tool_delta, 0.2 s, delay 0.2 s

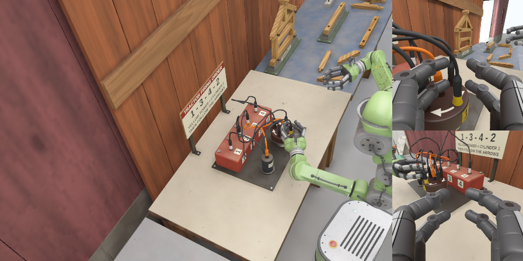R 445 1237 1373, -94 19 -29, -30 0 95, 21, tips 18 -19 147, 18 19 147, -18 19 147, -18 -19 147. L 233 1271 1150, 3 -3 100, 100 2 -3, 23, tips 18 19 146, 18 -20 147, -18 -19 147, -18 19 147. Base. Camera 1423, -12 73 68, 99 16 0

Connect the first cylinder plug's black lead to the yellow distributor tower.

R500500500500500500499t500499500i500501500m500500500r500500500 L504499457500497499499t500500500i500501500m500500500r500499500 B500500500
